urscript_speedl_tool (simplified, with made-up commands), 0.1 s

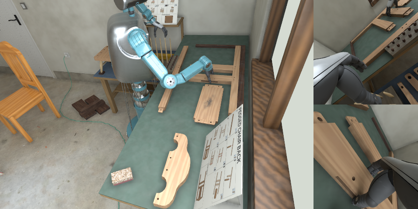R 299 877 1257, 25 97 -8, 31 0 95, 62, tips 15 9 125, 21 86 126, 4 86 125. L -59 728 1809, 0 100 0, -97 0 25, 80, tips 15 0 124, 21 -95 125, 4 -95 125. Base. Camera 896, -8 65 75, 99 13 0

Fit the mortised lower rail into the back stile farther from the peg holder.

right: speedl(in_tool([-0.014, 0.000, -0.006, 0.00, 0.00, 0.00]), a=5)
right: rq_move(128)
right: set_thumb([0.000, 0.000, 0.000])
right: set_index([0.000, 0.000, 0.000])
right: set_middle([0.000, 0.000, 0.000])
left: speedl(in_tool([0.000, 0.000, 0.000, 0.00, 0.00, 0.00]), a=5)
left: rq_move(44)
left: set_thumb([0.000, 0.000, 0.000])
left: set_index([0.000, 0.000, 0.000])
left: set_middle([0.000, 0.000, 0.000])
set_base([0.000, 0.000, 0.00])
